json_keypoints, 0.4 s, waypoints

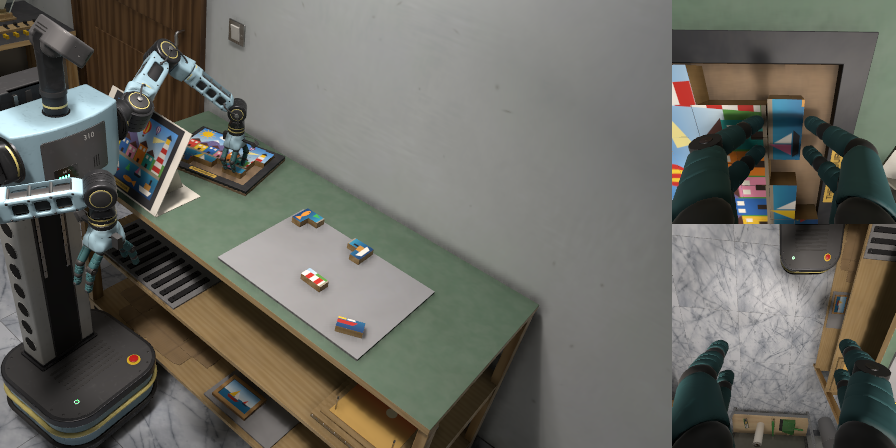R 461 -191 290, 0 0 -100, 0 100 0, 112, tips 19 -66 131, 19 66 131, -19 66 131, -19 -66 131. L 114 648 51, 0 0 -100, 17 -98 0, 41, tips 18 29 131, 19 -29 131, -19 -29 131, -19 29 131. Base. Camera 1386 -871 1301, -38 71 -59, 82 56 15
{"right": {"points": [461.5, -191.2, 410.1, 461.2, -257.1, 290.2, 461.3, -125.4, 290.1], "thumb": [18.6, -65.9, 131.2], "index": [18.6, 65.7, 131.2], "middle": [-18.6, 65.7, 131.2], "ring": [-18.6, -65.7, 131.2]}, "left": {"points": [113.9, 647.5, 170.6, 119.2, 617.4, 50.6, 108.5, 677.9, 50.6], "thumb": [18.4, 28.7, 130.9], "index": [18.6, -28.9, 131.1], "middle": [-18.6, -29.0, 130.9], "ring": [-18.6, 29.0, 130.8]}, "base": [0.0, 0.0, 0.000]}

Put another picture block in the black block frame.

{"right": {"points": [461.7, -191.0, 410.0, 461.4, -256.9, 290.1, 461.5, -125.2, 290.0]}, "left": {"points": [247.1, 579.0, 192.0, 255.1, 547.3, 72.1, 239.9, 610.6, 72.0], "thumb": [18.4, 30.7, 130.9], "index": [18.6, -30.1, 131.1], "middle": [-18.6, -30.1, 130.9], "ring": [-18.6, 29.7, 130.8]}, "base": [0.1, 0.0, 0.000]}
